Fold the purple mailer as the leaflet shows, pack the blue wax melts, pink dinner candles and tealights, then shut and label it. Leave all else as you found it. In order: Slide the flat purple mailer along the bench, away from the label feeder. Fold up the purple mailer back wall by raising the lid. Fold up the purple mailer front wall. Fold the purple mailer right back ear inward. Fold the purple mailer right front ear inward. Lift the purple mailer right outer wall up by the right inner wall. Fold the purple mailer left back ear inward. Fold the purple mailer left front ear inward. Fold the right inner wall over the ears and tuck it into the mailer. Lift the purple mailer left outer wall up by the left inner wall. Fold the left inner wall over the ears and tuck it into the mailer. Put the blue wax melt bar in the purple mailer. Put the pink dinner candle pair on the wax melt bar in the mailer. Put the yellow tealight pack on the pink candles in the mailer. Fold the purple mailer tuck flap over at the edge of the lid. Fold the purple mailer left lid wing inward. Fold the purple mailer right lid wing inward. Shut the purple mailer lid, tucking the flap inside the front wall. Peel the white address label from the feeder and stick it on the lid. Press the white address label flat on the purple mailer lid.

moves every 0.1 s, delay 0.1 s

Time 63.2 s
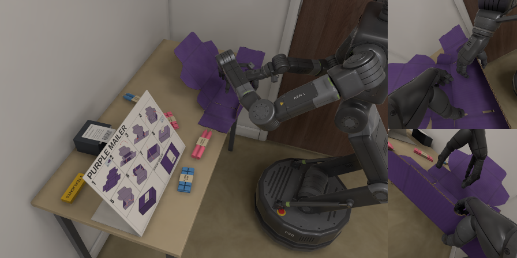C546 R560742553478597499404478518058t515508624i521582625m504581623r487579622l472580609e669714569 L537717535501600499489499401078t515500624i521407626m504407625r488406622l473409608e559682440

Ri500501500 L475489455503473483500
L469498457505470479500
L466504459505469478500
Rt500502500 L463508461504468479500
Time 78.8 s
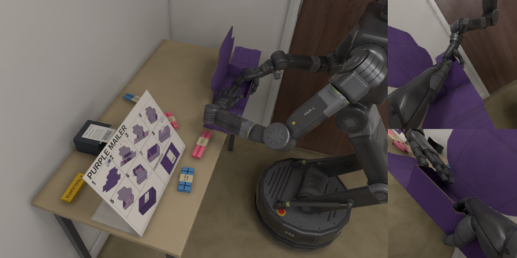C546 R560742555478597497402478502060t516508624i521584625m503582623r488577622l472580609e670714571 L541741519529587541470549418029t555395574i527357597m504347602r483355597l460377585e571695432

Lt501503504
Lt500502504
Ll500504504
Lt501503504
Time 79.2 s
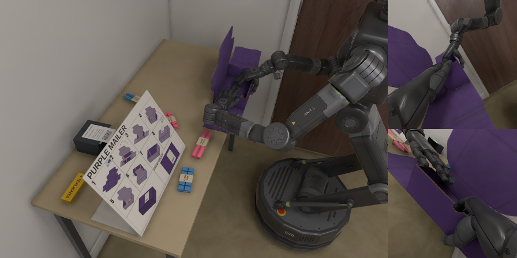C546 R560742555478597497402478502060t516508624i521584625m503582623r488577622l472580609e670714569 L541741519529587541470549418029t554395574i527357597m504347602r483355597l460379587e571695432

Ll500503503
hold
R503504501r500501500 Lt501503505l499502503
R506483500i500501500m501501502r500503500l500502501 Lt502503505l499502503
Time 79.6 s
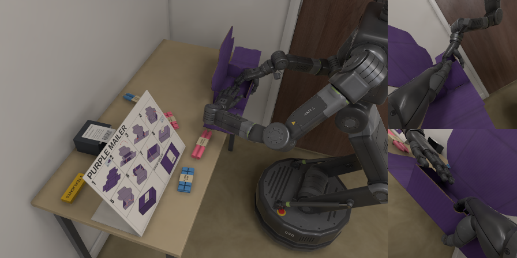C546 R561742555478598497402478502060t515508624i521584625m504582623r488578622l472580609e670714569 L541741519529586541470549418029t555396574i527357597m504347602r483355597l461378586e571695432

R510461501t499500500i500501500m500502502r500506500l500506500 Lt501503505
R514443503499499498500t500499500i500502500m500503501r500508500l501505500 Lt502503504l499504504
R521445510500499498500m500503500 Lt502503503
R528459522500498496500l500502500 Lt504503503
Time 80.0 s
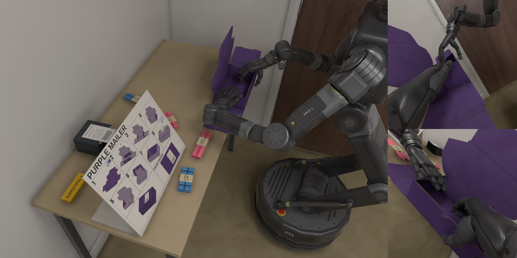C546 R566725556482598496402482502062t515508624i521585625m504585625r488585622l473585609e669713573 L541741519529586541470549418029t554395574i527357597m504347602r483355597l461377585e571695431

R535472533501497495500l500502500 Lt504504504
R540482541502496495500l499502500 Lt504505505l498503504
R542487544502496495500
R542489545502496494500l500501500e537482533 Ll498504504
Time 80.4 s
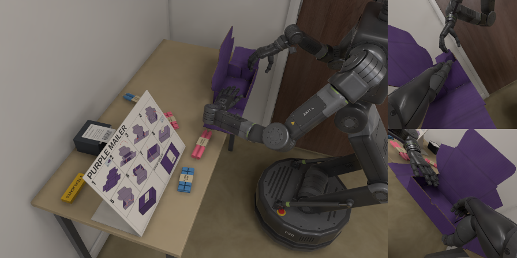C546 R580717570487599497401487497063t515508624i521586625m504586625r488586622l472588609e678708585 L540741519529586541470549418030t555396575i527357597m504347602r483355597l461376584e571695431

R542490546502496494500e539479530 Lt502504504l498504504
R540493544501495496500e542478526 Lt502503504l498504504
R535498541500495500500 Ll498504503
R528507535499493506500 Lt501503504
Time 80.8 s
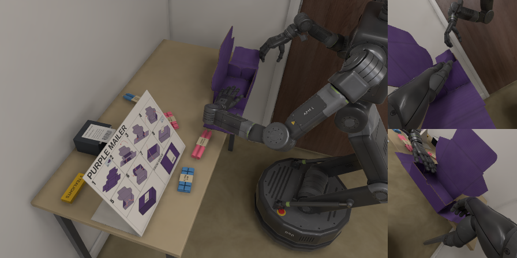C546 R596714586492600498401491491063t515508624i521586625m504586625r488586622l473588609e694700595 L541741519529586541470549418030t556396574i527357597m504347602r483355597l460378585e571695432

R519517530497492513500 Lt502504504
R511527524496490520500 Ll498502502
R506533521494490524500e537500477 Lt504505504
R503536520494490526500e522508474 Lt506505504
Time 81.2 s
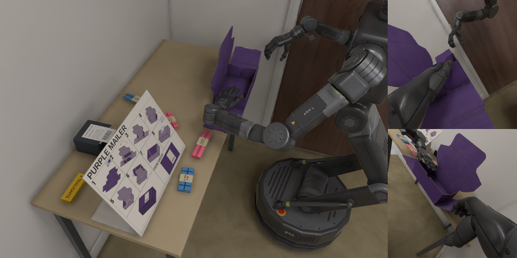C546 R601722596470595491407469480063t515508624i521586625m504586625r488586622l473588609e711696592 L541741519530586541470549418030t555397574i527357597m504347602r483355597l460378586e571695432

R501537521494491526500e504518471 Ll499502503
R499537521494491526500e486525469 Lt500503505
R493532519495492524500 Lt498502506
R480521516496494518500 Lt496502506
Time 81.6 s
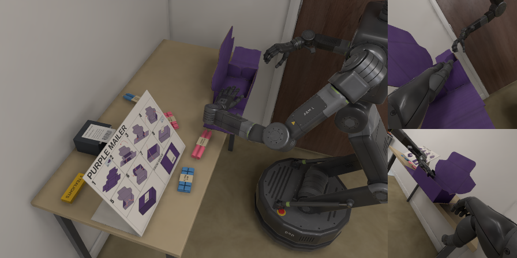C546 R601735603443579478425439475063t515508624i521586625m504586625r488586622l473588609e708704581 L541741519529586541470549418031t557397574i527357597m504347602r483355597l460377585e571694432

R469510514498495512500 Lt496502505
R465496508498495507500 Lt497502505
R468486502498493505500 Lt497502505
R470478496498489505500 Ll499503503
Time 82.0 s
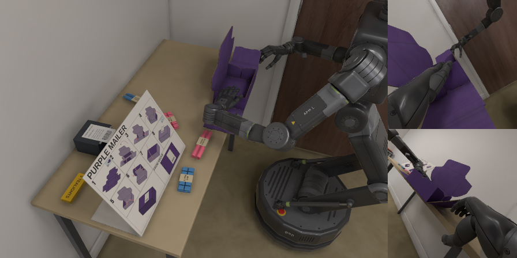C546 R589735606435570471436429472063t515508624i521586625m504586625r488586622l473588609e693708583 L541741519529586541470549418029t552396575i527357597m504347602r483355597l460377585e571694432

R469476493498486505500 Lt496502504
R466478491497485506500 Lt497502504l500503503
R464482490497487505500
R463485488496490505500 Lt497501504
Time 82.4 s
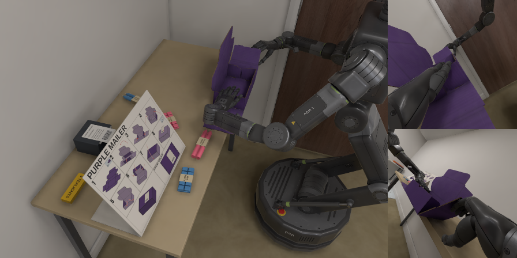C546 R577727603436564457447423464063t515508624i521586625m504586625r488586622l473588609e678706589 L541741519529586541470549418029t551395575i527357597m504347602r483355597l460378586e571694432

R464486485496494505500
R467489479496496506500
R472490473496497506500 Lt498502504
R476489467498497505500 Lt499503504
